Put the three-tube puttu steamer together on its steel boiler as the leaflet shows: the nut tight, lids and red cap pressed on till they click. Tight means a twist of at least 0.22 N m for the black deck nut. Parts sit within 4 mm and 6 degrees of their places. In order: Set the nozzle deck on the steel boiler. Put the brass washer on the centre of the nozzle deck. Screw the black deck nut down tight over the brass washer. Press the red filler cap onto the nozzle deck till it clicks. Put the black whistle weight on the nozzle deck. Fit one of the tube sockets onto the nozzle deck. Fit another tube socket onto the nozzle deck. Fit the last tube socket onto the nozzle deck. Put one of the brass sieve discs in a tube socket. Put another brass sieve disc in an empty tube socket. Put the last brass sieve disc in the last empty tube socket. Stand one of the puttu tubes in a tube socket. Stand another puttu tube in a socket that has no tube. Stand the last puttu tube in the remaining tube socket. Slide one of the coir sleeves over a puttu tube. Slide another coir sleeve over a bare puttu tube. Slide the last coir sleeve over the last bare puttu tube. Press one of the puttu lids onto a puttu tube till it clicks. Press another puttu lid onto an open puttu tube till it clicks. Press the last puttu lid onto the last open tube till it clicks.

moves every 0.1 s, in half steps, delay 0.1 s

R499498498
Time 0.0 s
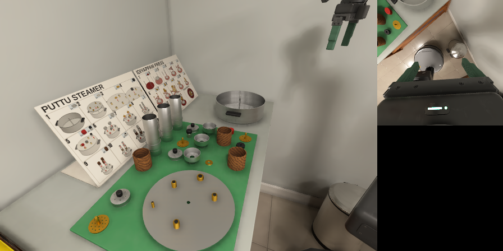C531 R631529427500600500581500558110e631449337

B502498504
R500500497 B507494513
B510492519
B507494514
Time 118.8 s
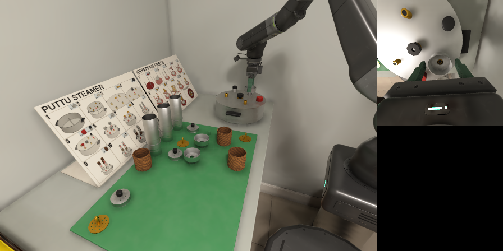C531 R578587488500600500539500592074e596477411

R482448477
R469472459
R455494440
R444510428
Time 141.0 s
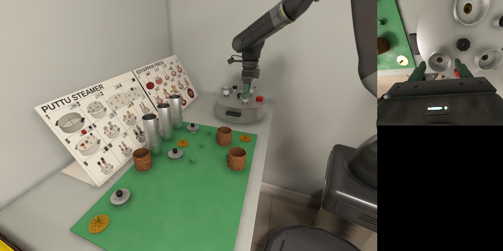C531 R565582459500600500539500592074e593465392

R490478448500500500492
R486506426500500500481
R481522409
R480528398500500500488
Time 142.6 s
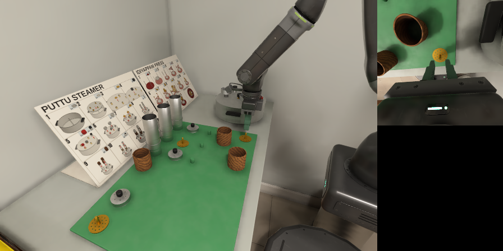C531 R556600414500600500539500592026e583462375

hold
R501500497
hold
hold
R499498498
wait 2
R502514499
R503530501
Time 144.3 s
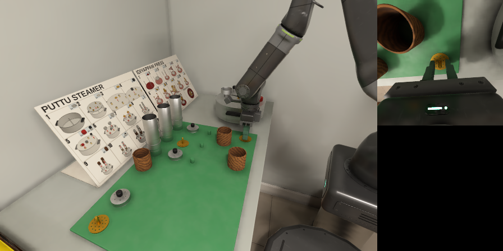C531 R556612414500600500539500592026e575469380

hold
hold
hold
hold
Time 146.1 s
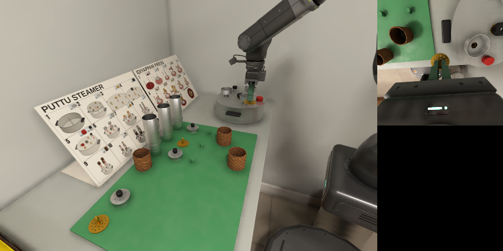C531 R562578435500600500539500592006e597457375

R531480595
R531482595
R530482593
R530480593
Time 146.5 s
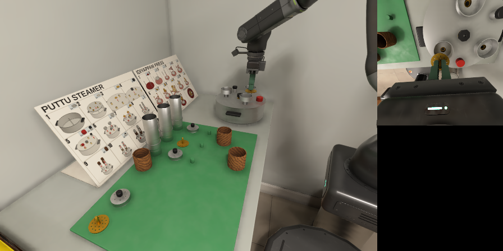C531 R568574454500600500539500592006e598461386

R530480593
R529482590
R527484584
R523492568
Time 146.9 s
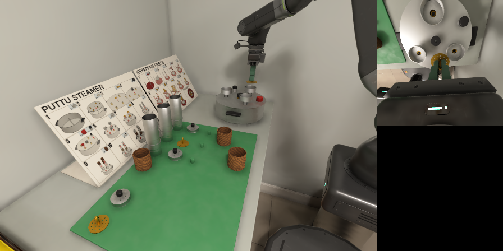C531 R574570475500600500539500592006e599467398

R517502549
R510516526
R504524509
R501514502
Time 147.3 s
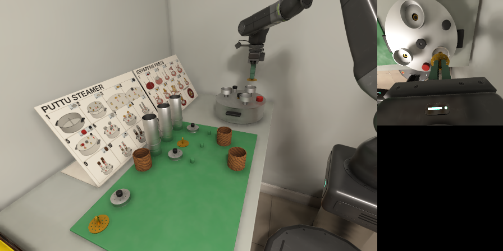C531 R578572488500600500539500592006e599473406

hold
R501498497
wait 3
R499498496
hold
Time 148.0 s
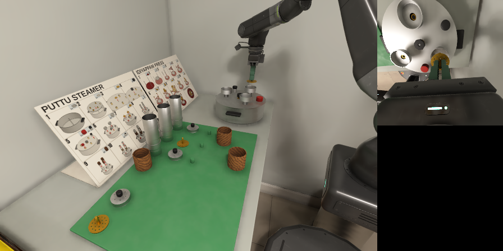C531 R578573488500600500539500592006e598473407

hold
hold
R500514496
R500530496
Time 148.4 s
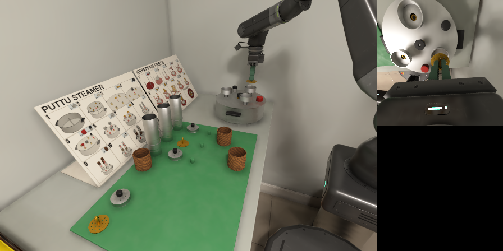C531 R578574488500600500539500592006e598473407

R499534498
R499530498
R501526497
R501522497
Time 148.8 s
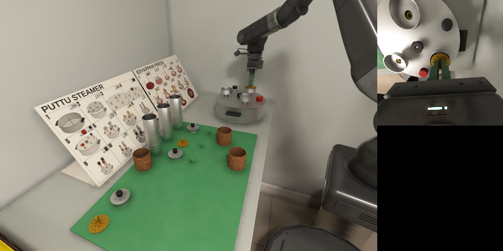C531 R578581488500600500539500592006e597476409

R501518497
R501516497
R499510498
hold
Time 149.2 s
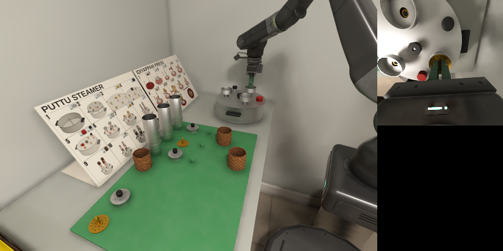C531 R578586488500600500539500592006e596478411

hold
hold
R500498496500500500518
hold
R501498497
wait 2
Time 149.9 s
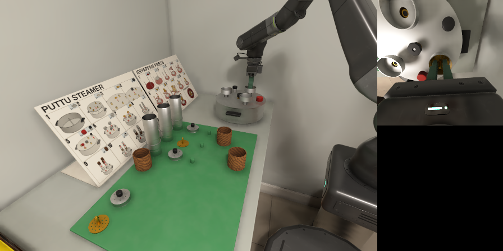C531 R578586488500600500539500592022e596478411

hold
R501486497
R501466497
R498448494
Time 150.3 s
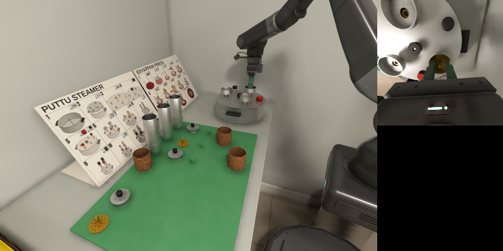C531 R578584488500600500539500592024e596477411

R492438490
R479448480
R465472466501500502500
R449496451
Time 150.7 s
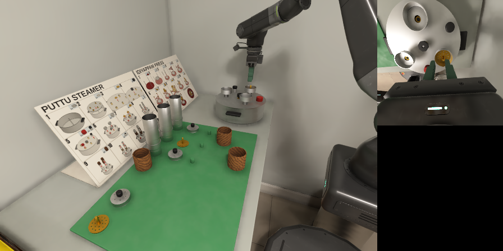C531 R575573485500600500539500592024e597473406

R435510439501500504500
R426520432
R425522430501500504500
R426520432501500504500
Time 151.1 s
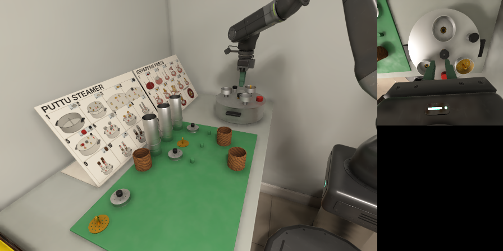C531 R562576474498600501540500592024e592470399

R428520432501500504500
R425522430501500504500
R425522430501500504500
R426522432501500504500
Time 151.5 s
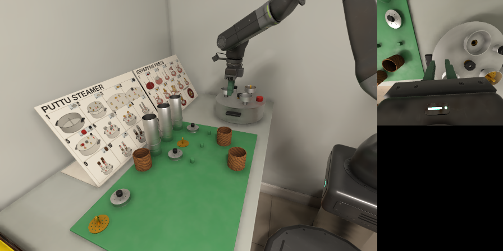C531 R543581457495600503540500592024e585469391

R428522432501500504500
R428522432
R426522432500500504500
R426522432
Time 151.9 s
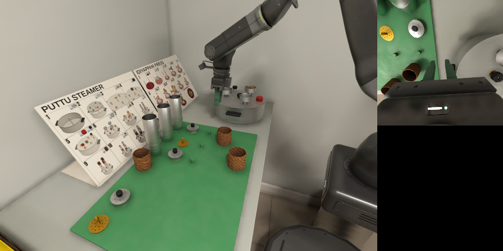C531 R527587442494600503540499592024e577469385

R428522432501500504500
R427522434502500506500
R427522434
R427520434501500504500
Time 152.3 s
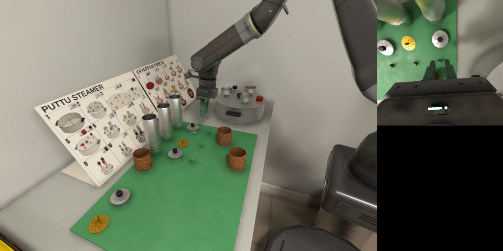C531 R512591429491599504540500592024e568472378

R428522432501500504500
R432520436
R440518446500500504500
R456516459
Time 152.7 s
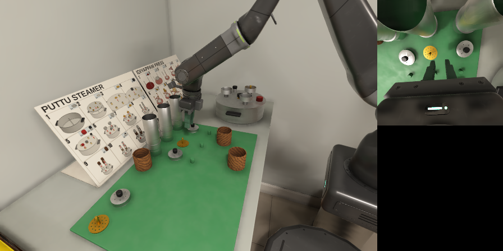C531 R494597413489599505540500592024e559477371

R475516473
R488512485501498502500
hold
hold
